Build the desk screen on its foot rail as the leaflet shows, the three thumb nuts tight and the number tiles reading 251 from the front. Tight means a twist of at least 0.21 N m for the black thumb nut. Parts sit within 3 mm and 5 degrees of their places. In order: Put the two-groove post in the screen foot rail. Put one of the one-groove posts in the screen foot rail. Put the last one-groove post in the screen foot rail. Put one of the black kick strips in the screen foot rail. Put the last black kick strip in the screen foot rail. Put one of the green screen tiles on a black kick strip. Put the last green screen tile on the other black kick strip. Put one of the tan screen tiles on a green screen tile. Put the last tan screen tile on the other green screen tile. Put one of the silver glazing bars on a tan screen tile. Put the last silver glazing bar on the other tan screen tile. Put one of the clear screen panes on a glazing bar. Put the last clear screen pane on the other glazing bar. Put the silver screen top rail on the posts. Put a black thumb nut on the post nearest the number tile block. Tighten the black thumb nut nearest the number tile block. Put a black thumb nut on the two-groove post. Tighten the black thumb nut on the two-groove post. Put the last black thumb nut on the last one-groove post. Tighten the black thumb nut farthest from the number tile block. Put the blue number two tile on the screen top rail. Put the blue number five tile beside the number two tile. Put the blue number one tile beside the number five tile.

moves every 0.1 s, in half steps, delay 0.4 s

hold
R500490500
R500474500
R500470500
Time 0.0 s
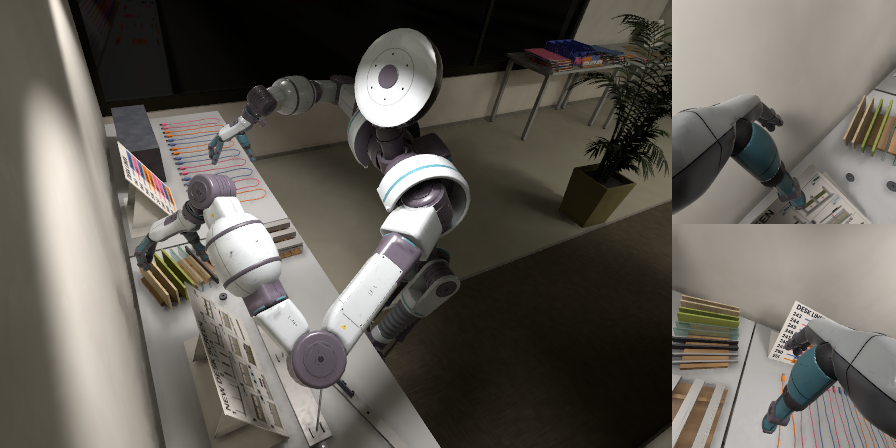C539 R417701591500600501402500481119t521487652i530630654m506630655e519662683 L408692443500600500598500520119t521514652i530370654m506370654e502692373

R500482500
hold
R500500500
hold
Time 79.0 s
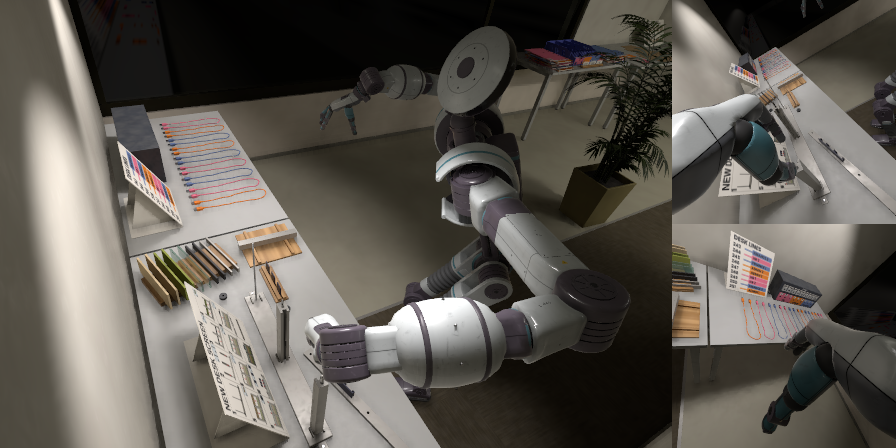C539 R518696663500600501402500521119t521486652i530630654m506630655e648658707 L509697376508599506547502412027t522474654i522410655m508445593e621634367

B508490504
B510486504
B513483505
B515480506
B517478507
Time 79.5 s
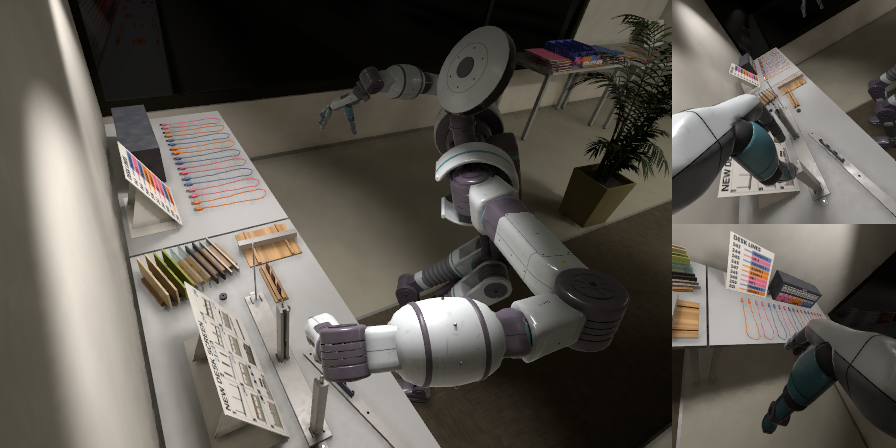C539 R517696664500600501402500521119t521486652i530630654m506630655e645658710 L509697377508599507547502412027t522474654i522410655m508445593e621634370

B519475508
B521473509
B523470510
B525468510
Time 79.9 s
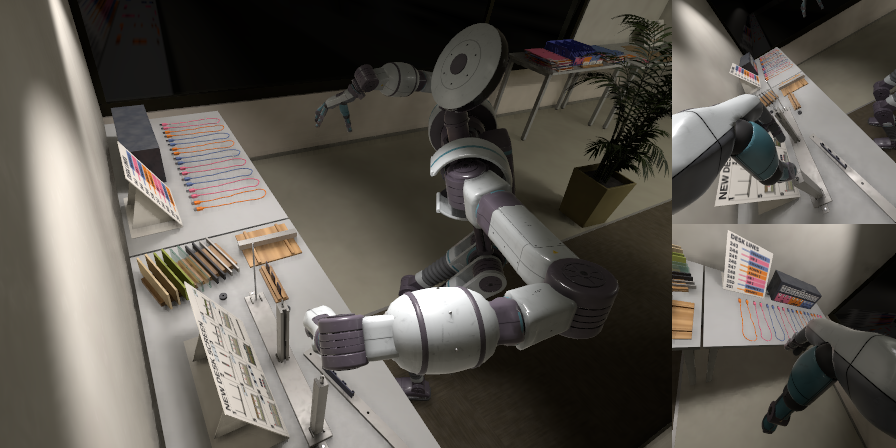C539 R511696670500600501402500519119t521486652i530630654m506630655e638658719 L508697384508599507549502413027t522474654i522410655m508445593e620634378

B526466511
B527464512
B529462512
B530461512
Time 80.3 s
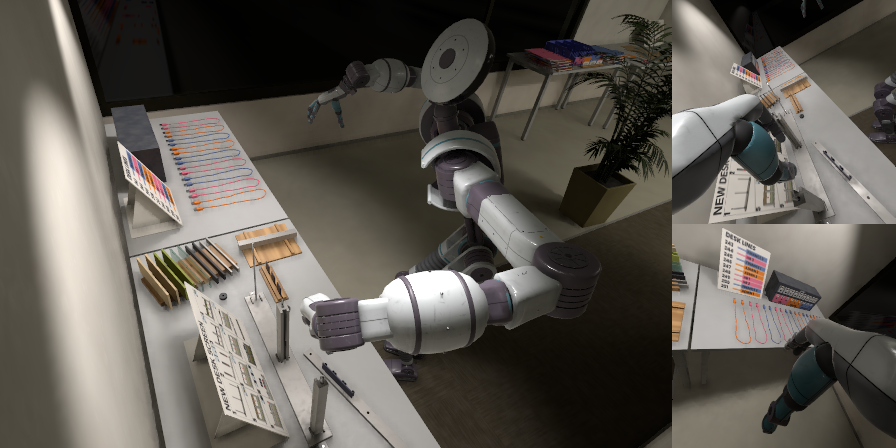C539 R502696680500600501401500517119t521486652i530630654m506630655e627658732 L506697393508599507551502414027t522474654i522410655m508445593e617634391

B531460513
B532459513
B533458514
L500500500 B533458513
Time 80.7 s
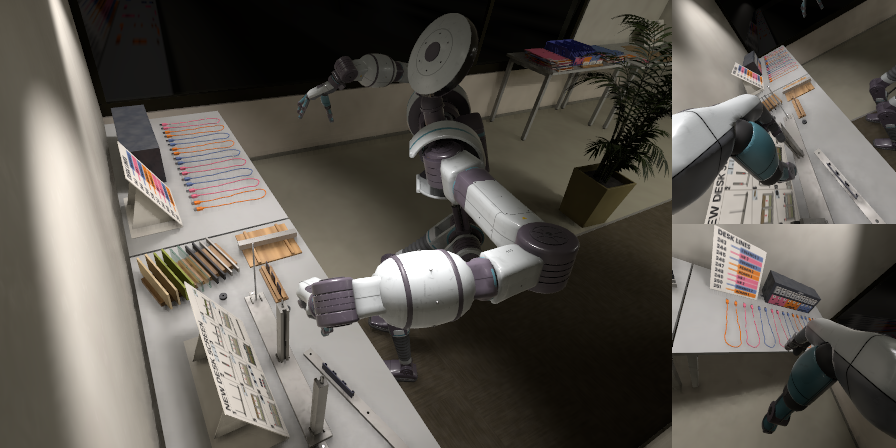C539 R489696692500600501401500514119t521486652i530630654m506630655e613658749 L503697406508599507554502416027t522474654i522410655m508445593e614634408

B533457514
B533457514
B533457514
B532458513
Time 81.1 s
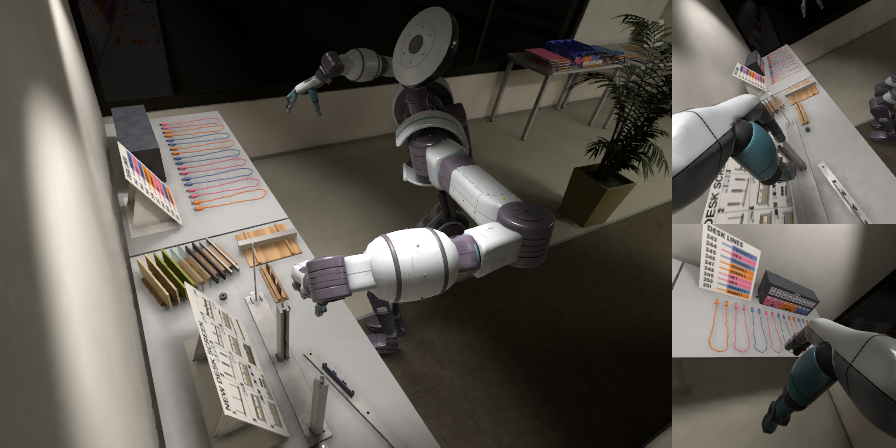C539 R474696706500600501400500510119t521486652i530630654m506630655e595658767 L498697420507599507557502418027t522474654i522410655m508445593e610634426

B532459513
B531460513
B530461513
B529462512
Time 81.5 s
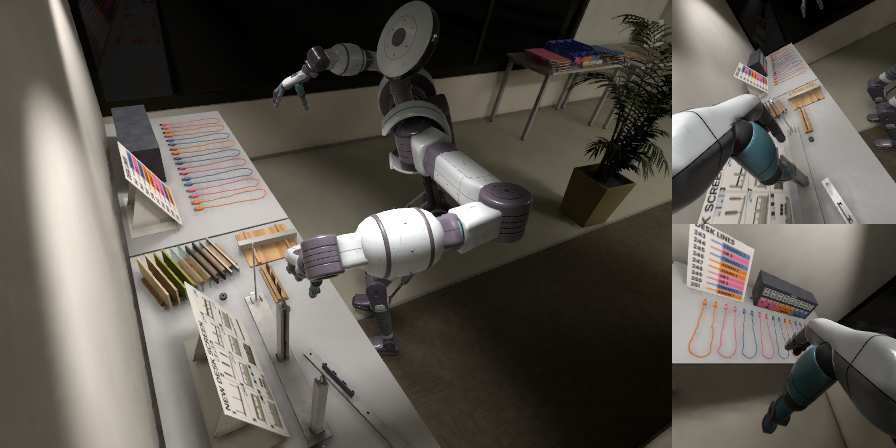C539 R458696719500600501400500506119t521486652i530630654m506630655e577658785 L493697434507599508560502420027t522474654i522410655m508445593e604634445

B528463512
B527465511
B526467511
B524469510
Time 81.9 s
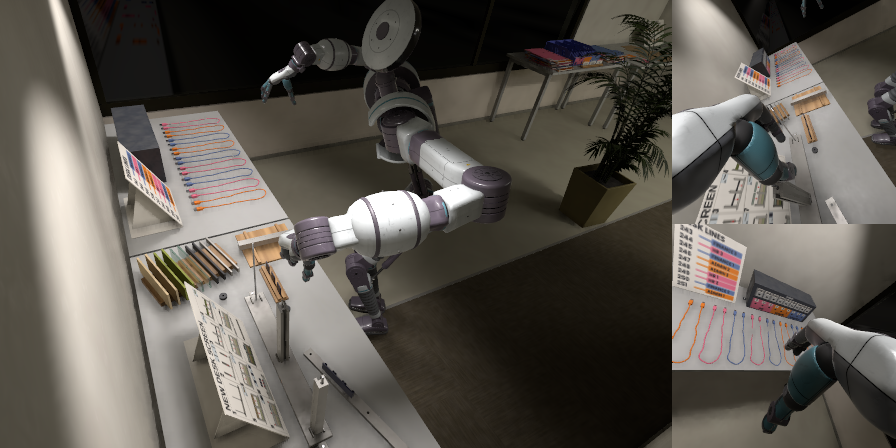C539 R443696731500600501400500502119t521486652i530630654m506630655e559658801 L488697448507599508563502422027t522474654i522410655m508445593e599634462

B522471509
B520474508
B518477507
B515480507
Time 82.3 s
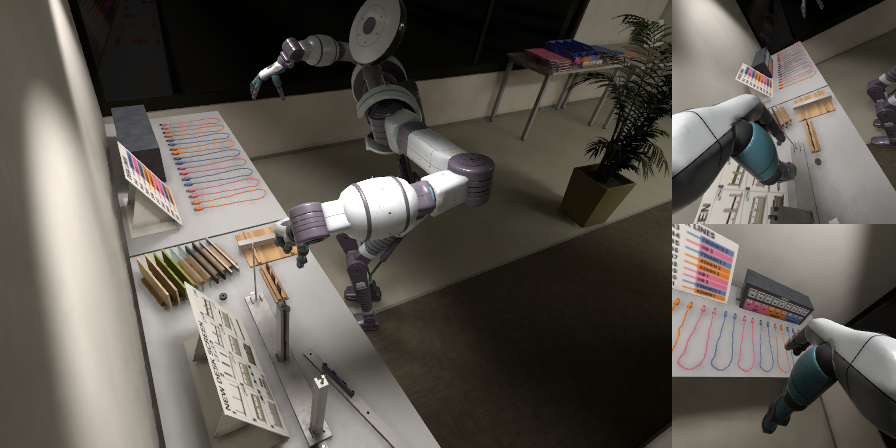C539 R429696741500600500400500499119t521486652i530630654m506630655e544658814 L483697459507599508565502424027t522474654i522410655m508445593e594634476

B513482506
B511485505
B509488504
B507492503
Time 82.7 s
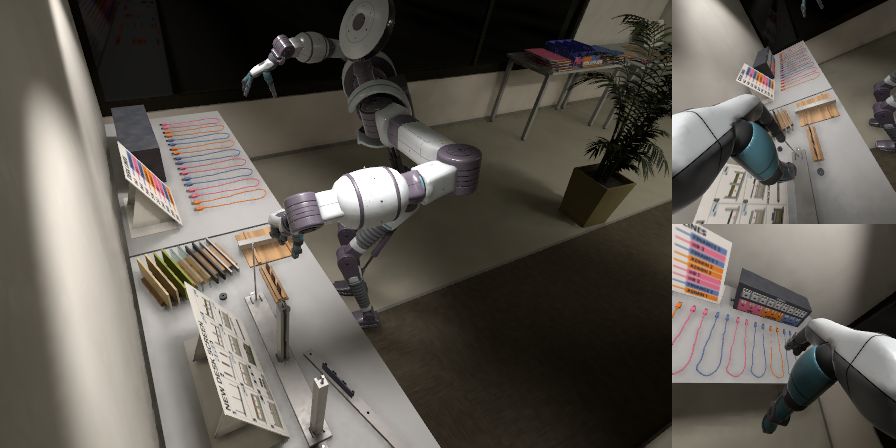C539 R419696748500600500400500497119t521486652i530630654m506630655e533658823 L479697467506599508567502425027t522474654i522410655m508445593e590634486

B504495502
hold
hold
hold
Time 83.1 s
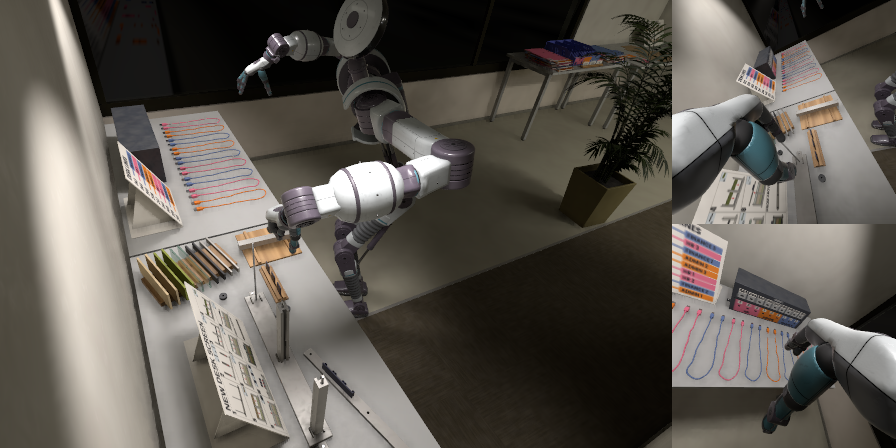C539 R413696752500600500400500496119t521486652i530630654m506630655e527658827 L478697472506599508568502426027t522474654i522410655m508445593e588634492

hold
hold
hold
E508494
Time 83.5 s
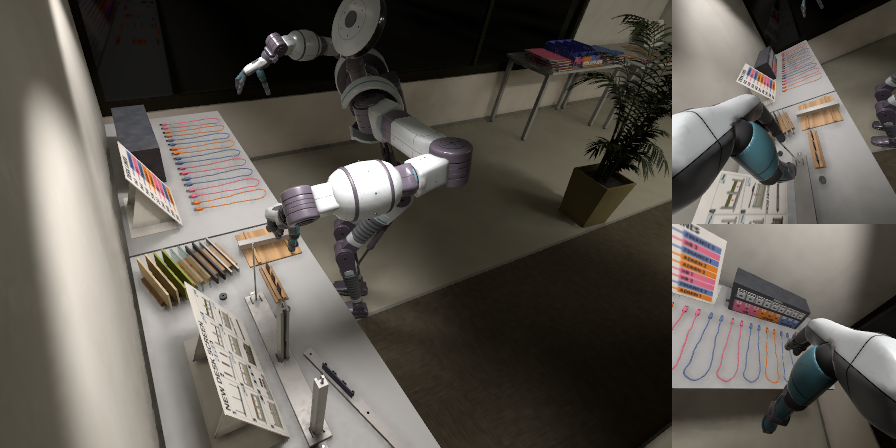C539 R413696752500600501400500495119t521486652i530630654m506630655e526658828 L477697472506599508568502427027t522474654i522410655m508445593e588634492

E532476
E566451
E598426
E617412
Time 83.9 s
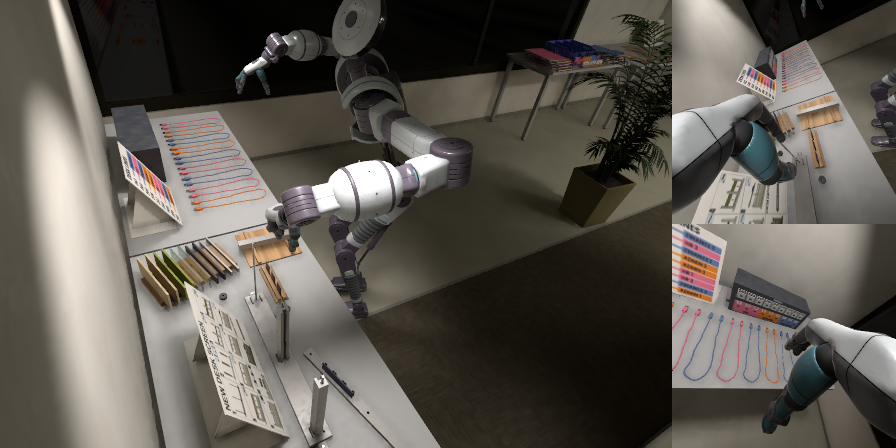C539 R413696752500600501400500495119t521486652i530630654m506630655e526658828 L477697472506599508568502427027t522474654i522410655m508445593e588634492

E616412
E595428
E560455
hold
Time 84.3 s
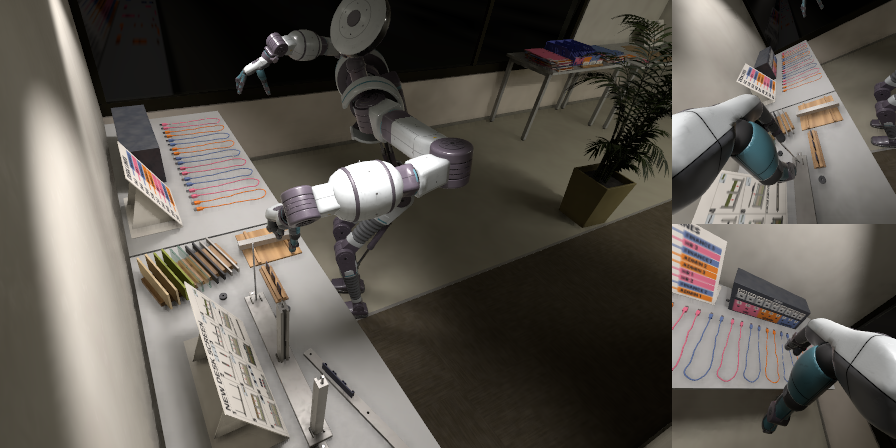C539 R413696752500600501400500495119t521486652i530630654m506630655e526658828 L477697472506599508568502427027t522474654i522410655m508445593e588634492

hold
hold
hold
hold
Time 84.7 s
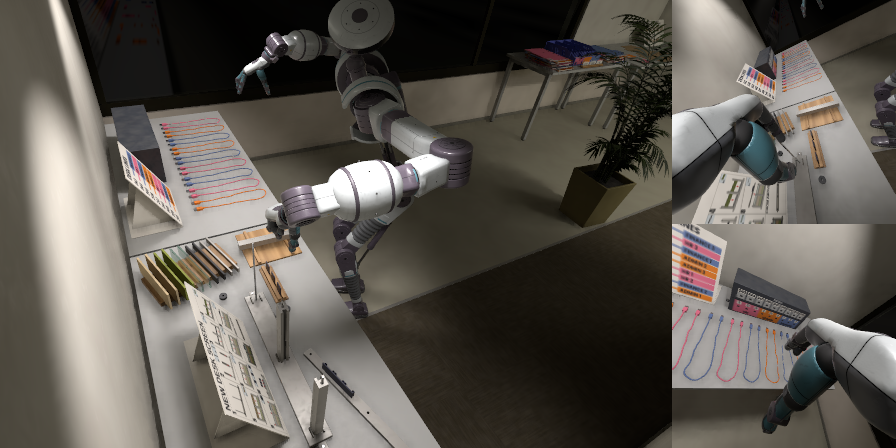C539 R413696752500600501400500495119t521486652i530630654m506630655e526658828 L477697472506599508568502427027t522474654i522410655m508445593e588634492

hold
L499524539498504501500
L497548575498506501500
L496564601499508503500
L496562601499508503500
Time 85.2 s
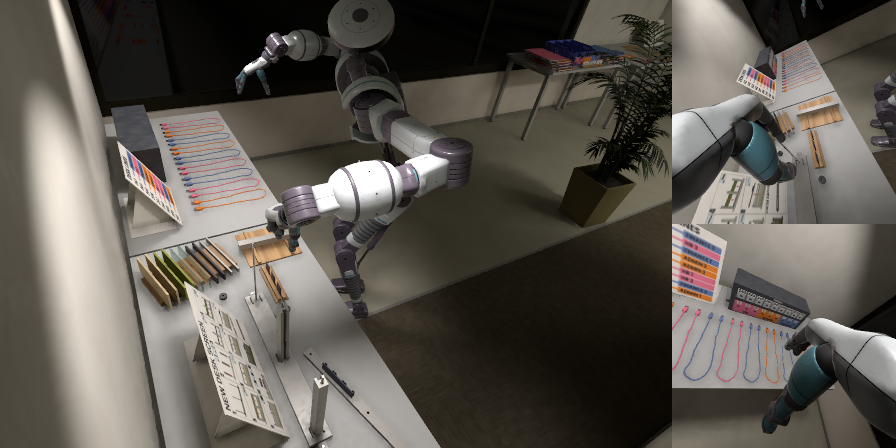C539 R413696752500600501400500495119t521486652i530630654m506630655e526658828 L477697472506599508568502427027t522474654i522410655m508445593e588634492

L495562599499508503500
L497562599499508503500
L497562599499508503500
L497562599499508504500
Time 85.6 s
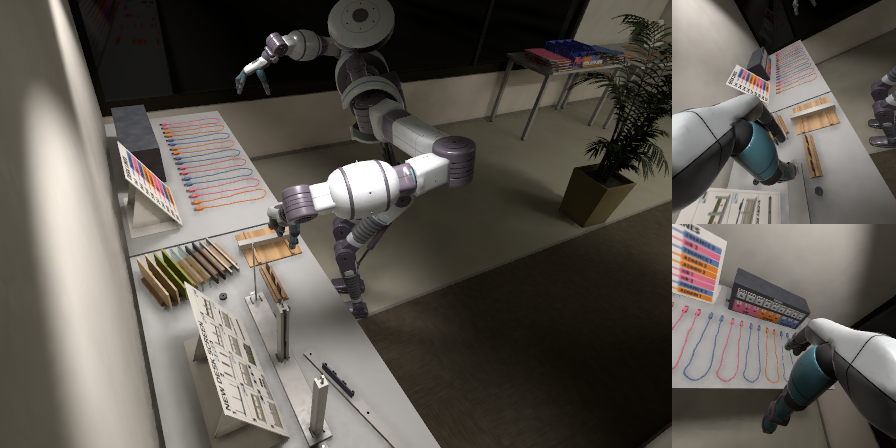C539 R413696752500600501400500495119t521486652i530630654m506630655e526658828 L476708489506600506564501423027t522474654i522410655m508445593e591633494

L497562599499508504500
L495562599499508504500e482510492
L495562599499508503500e474512488
L494562598499508503500
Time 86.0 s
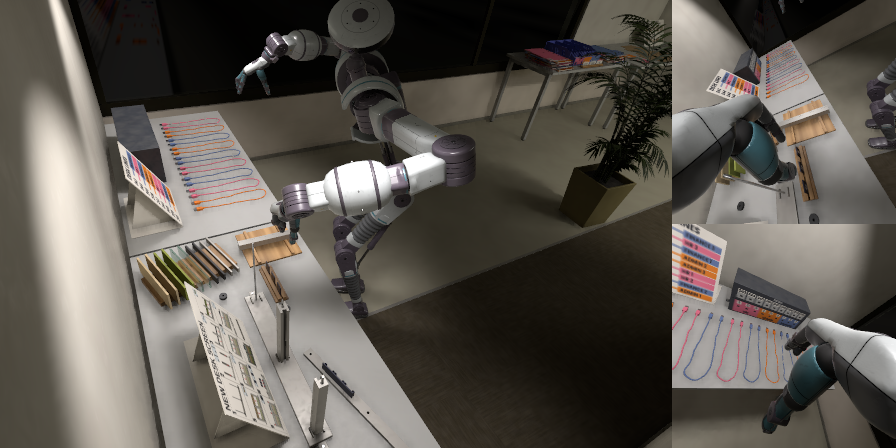C539 R413696752500600501400500495119t521486652i530630654m506630655e526658828 L476721508505600505560500420027t522474654i522410655m508445593e590633493

L496562597499508503500
L497562599499510504500
L497560599499508504500
L497560599499508503500
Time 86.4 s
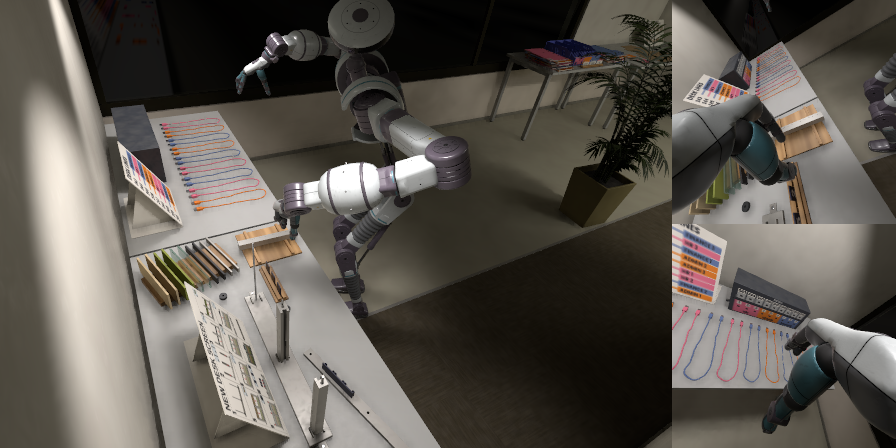C539 R413696752500600501400500495119t521486652i530630654m506630655e526658828 L474733528504600503555500417027t522474654i522410655m508445593e585635491

L497562599499508503500
L494562598499508504500
L496562597499508504500
L497558592499508503500
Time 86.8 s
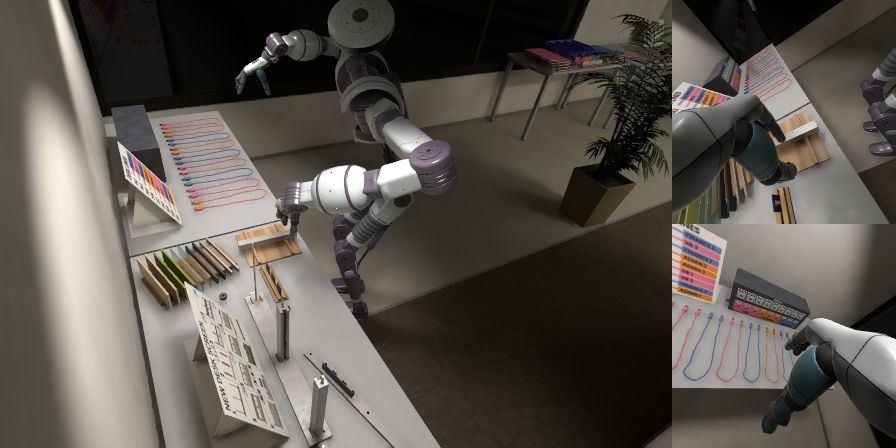C539 R413696752500600501400500495119t521486652i530630654m506630655e526658828 L474746548503600502550500414027t522474654i522410655m508445593e573637487

L498542571499506503500
L498524543
L500510519
L501506508
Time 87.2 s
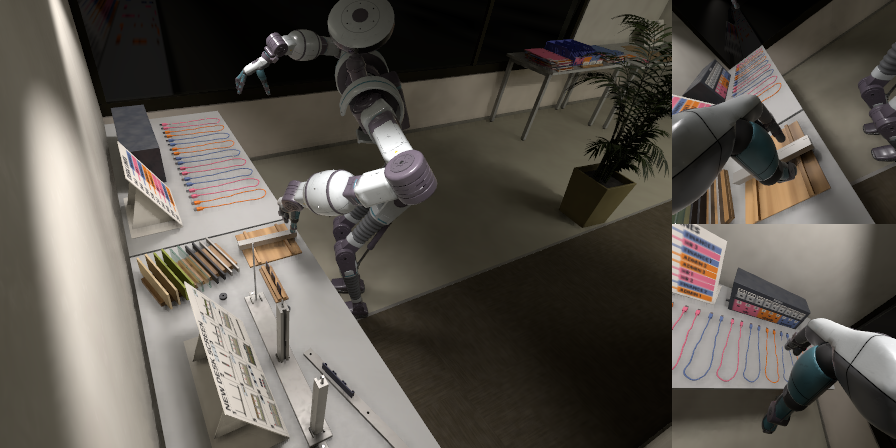C539 R413696752500600501400500495119t521486652i530630654m506630655e526658828 L472759567501600500545500411027t522474654i522410655m508445593e557646484

hold
L500502500500502500500
hold
hold
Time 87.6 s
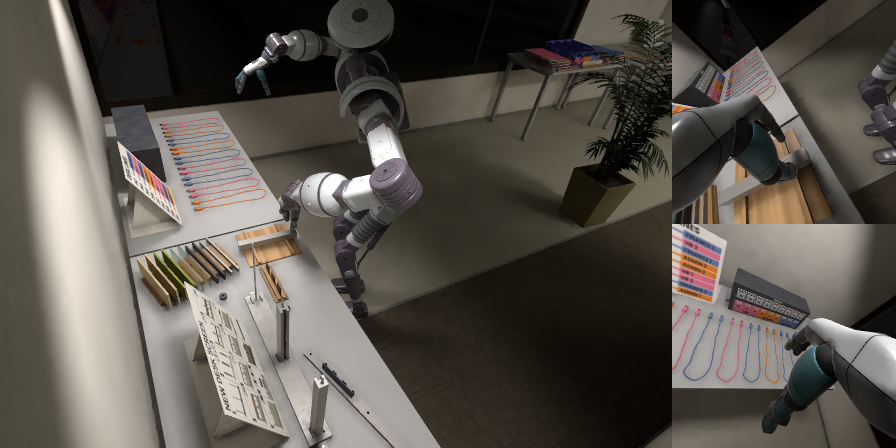C539 R413696752500600501400500495119t521486652i530630654m506630655e526658828 L472762573500600500544500410027t522474654i522410655m508445593e552650483

hold
L501528497
L501554497500502500500
L501562497
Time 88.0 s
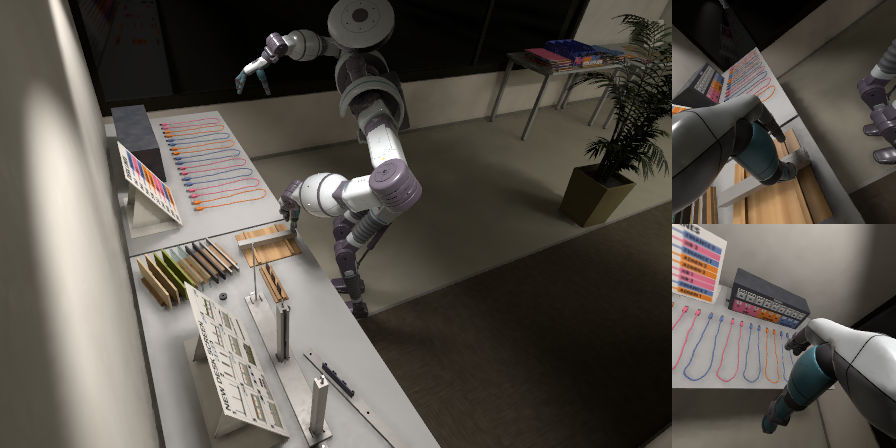C539 R413696752500600501400500495119t521486652i530630654m506630655e526658828 L472762573500600500543500410027t522474654i522410655m508445593e552650483

L499548498
L500532500
L500520500
L500510500
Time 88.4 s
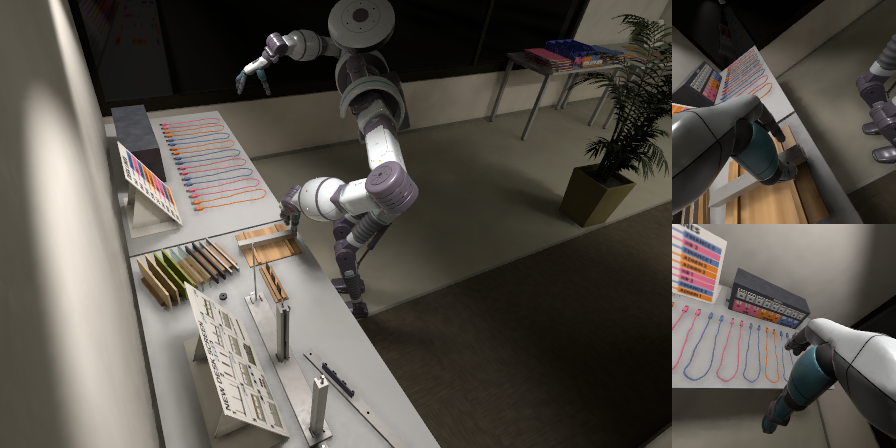C539 R413696752500600501400500495119t521486652i530630654m506630655e526658828 L472770573500600500542500409027t522474654i522410655m508445593e548653483

hold
hold
hold
Lt500495500i501505500
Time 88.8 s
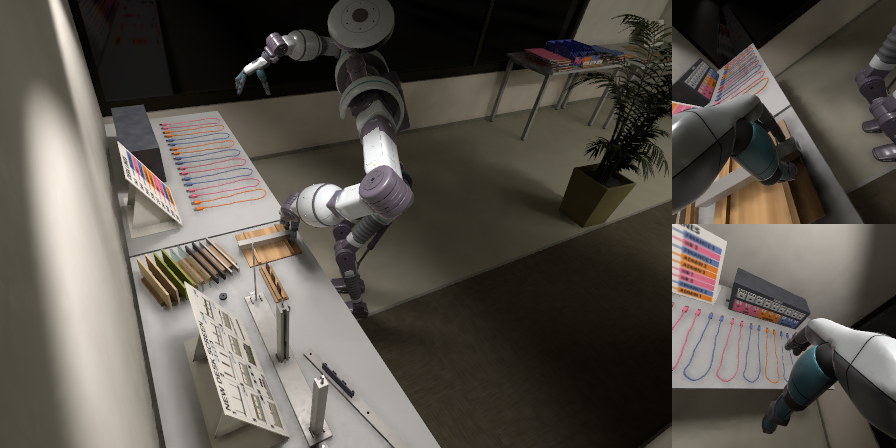C539 R413696752500600501400500495119t521486652i530630654m506630655e526658828 L472775573500600500542500409027t522474654i522410655m508445593e545656483

Lt500494500i501506500
Lt499494500i500506500
Lt499494500i500506500
Lt500495500i501506500
Lt500495500i501506500
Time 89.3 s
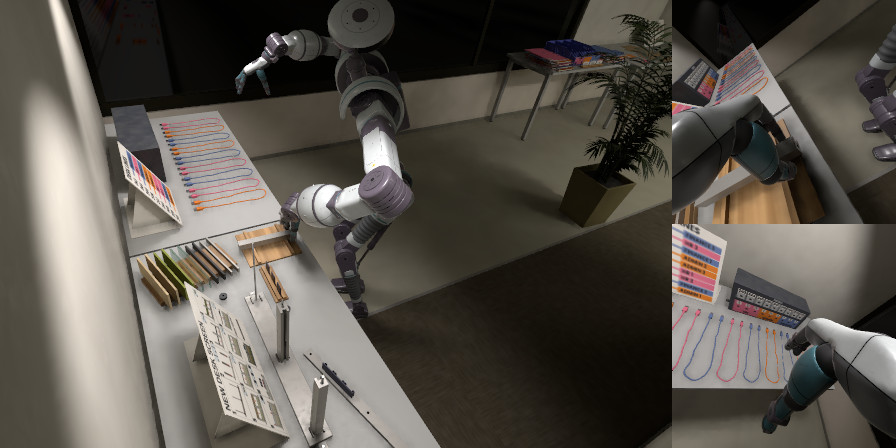C539 R413696752500600501400500495119t521486652i530630654m506630655e526658828 L472775573500600500542500409021t522470654i523413655m508445593e545656483

Lt500494500i500503500
Lt500497499i500503499
Lt501493498i501507498m500500498
Lt501490497i502511497m500501496
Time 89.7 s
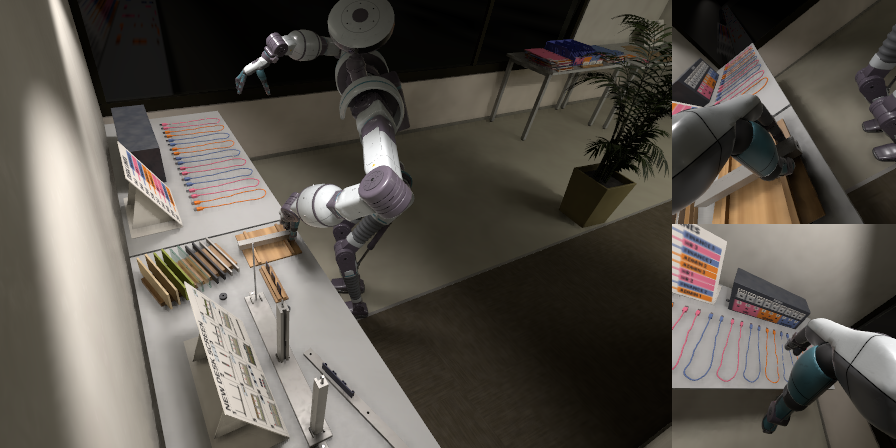C539 R413696752500600501400500495119t521486652i530630654m506630655e526658828 L472775573500600500542500409012t521465654i523419655m508445593e545656483

Lt501489497i502511497
Lt501489497i502512497m500500496
Li501512497m500500496
Lm500500496
Lt501489497m500500496
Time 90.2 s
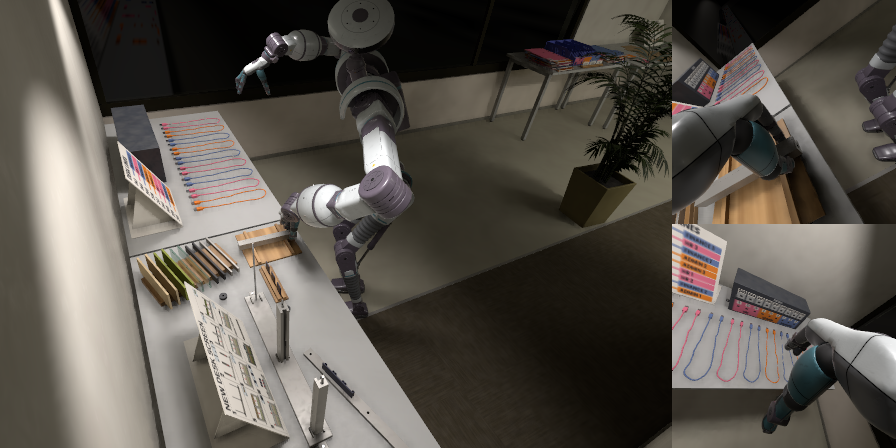C539 R413696752500600501400500495119t521486652i530630654m506630655e526658828 L472775573500600500542500409010t521463653i524421655m508446590e545656483

L500492500
L494456496m500500496
L487416492
L477390489m500500497e543464502
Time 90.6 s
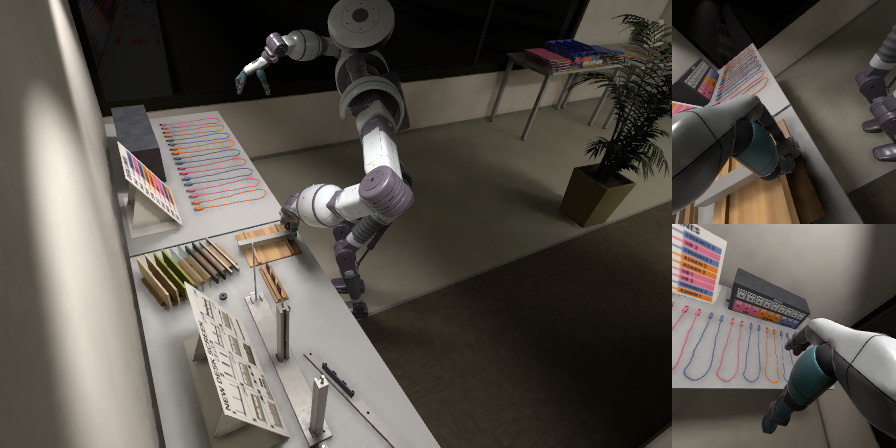C539 R413696752500600501400500495119t521486652i530630654m506630655e526658828 L472775573500600500542500409010t521463653i523421655m508446585e545656483

L470390487m500499497e541472502
L460396482
L452402479
L441408472
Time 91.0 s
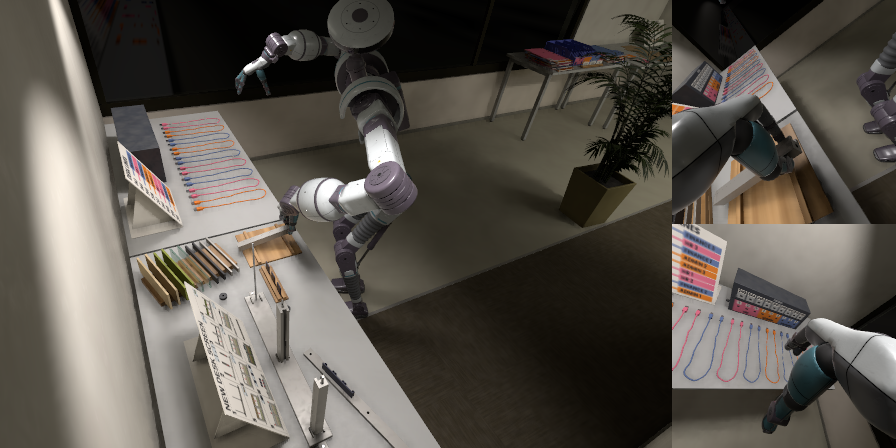C539 R413696752500600501400500495119t521486652i530630654m506630655e526658828 L470762571500600500542500409010t521463653i523421655m509446581e551650483

L434412470
L437410472
L444404475
L455398480498500501500
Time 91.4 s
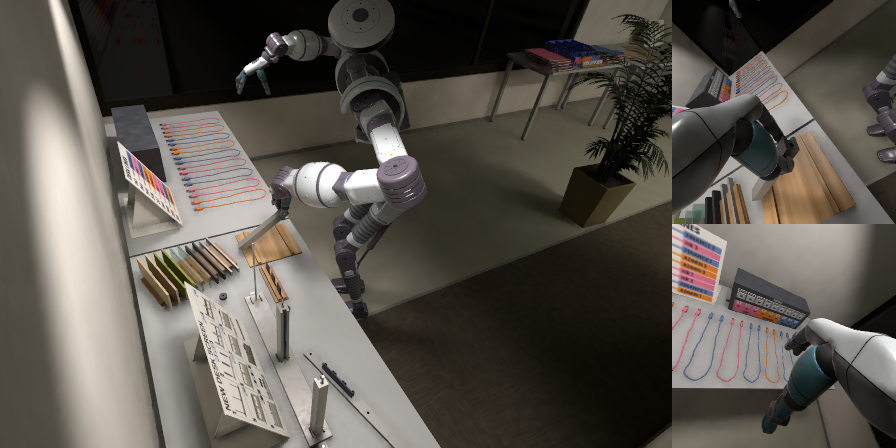C539 R413696752500600501400500495119t521486652i530630654m506630655e526658828 L461741567500600500543500410010t521463653i523421655m509445579e555647483

L467402484
L480434490
hold
hold
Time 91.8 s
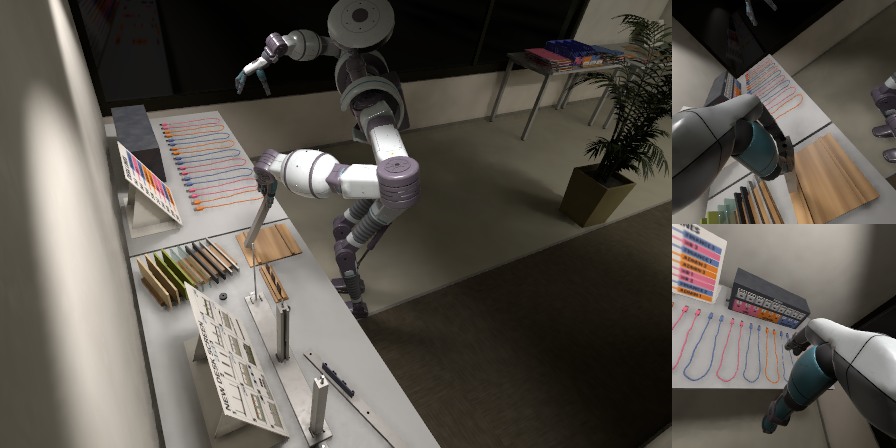C539 R413696752500600501400500495119t521486652i530630654m506630655e526658828 L449722562500600500543500409010t521463653i523421655m509445579e553647483

L500500500
hold
L502486487500492500500t502484495i503516495
L501464461501478497500t502481495i503519494e537494504
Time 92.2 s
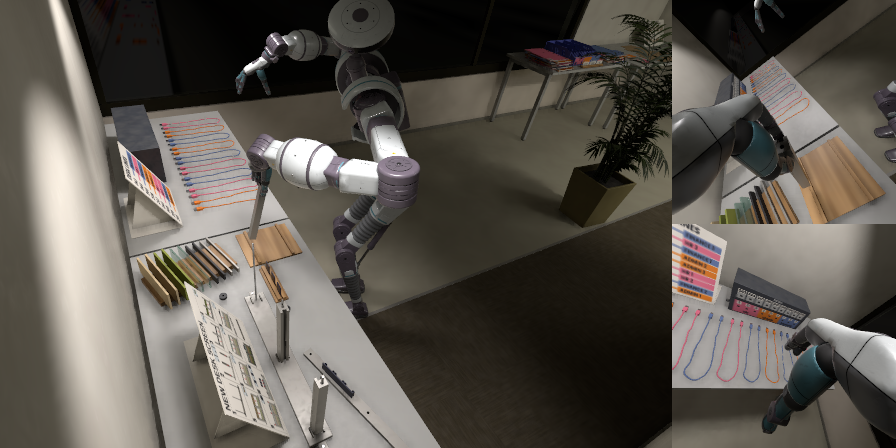C539 R413696752500600501400500495119t521486652i530630654m506630655e526658828 L447714561500600500543500410010t521463653i523421655m509445579e552647483

L503444442501466497500m500499500e556488508
L502438435501462497500e560484508
Re500502500 L502440434501460497500e559478511
L500440434501460497500
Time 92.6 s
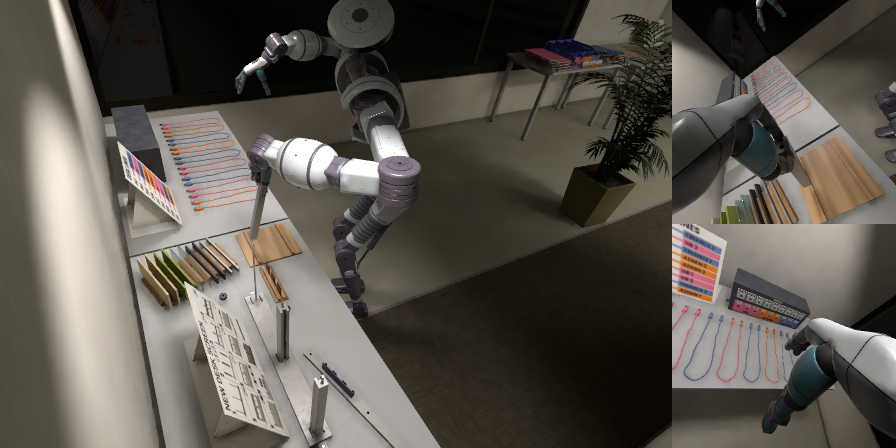C539 R412696752500600500400500495119t521486652i530630654m506630655e526658828 L447711558501600500548500412009t521463653i524421655m509445579e556646484

L501442436501460497500
L501436436502460499500
L502440434501460497500
L504440433501462497500
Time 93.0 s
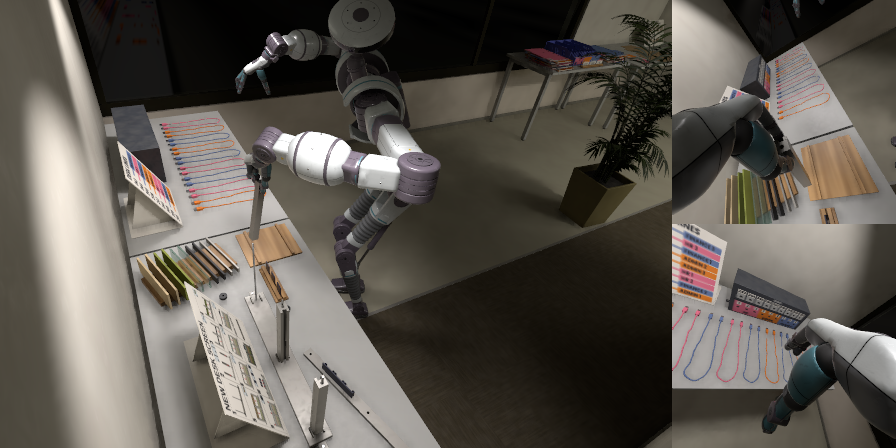C539 R413697752500600500400500495119t521486652i530630654m506630655e526659828 L448699544503600502570500429010t521463653i523421655m509444578e567643485

L502440435502462499500e536492511
L501438436502460499500
L500438434502460499500
L502440434502462499500
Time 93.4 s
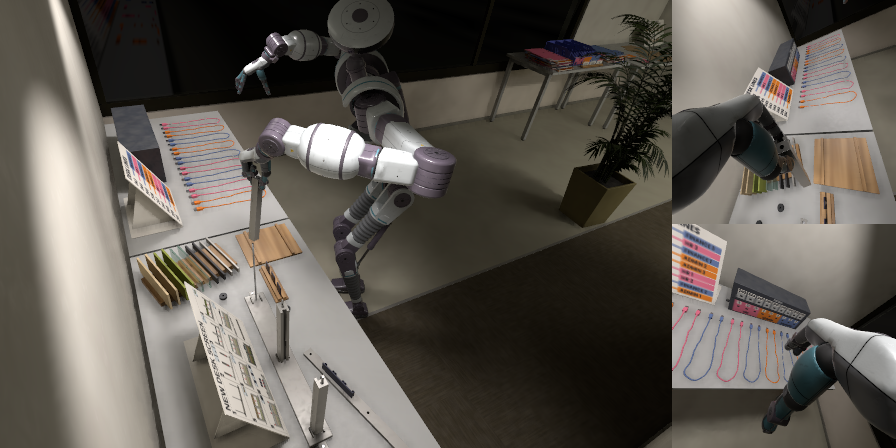C539 R413696752500600500400500495119t521486652i530630654m506630655e526658828 L448687531503600505587500450010t521462653i523421655m509444578e576639488

L502440434502462499500
L502438435502460499500
L502438435502460499500e510492505
L502438435502460499500e505494502
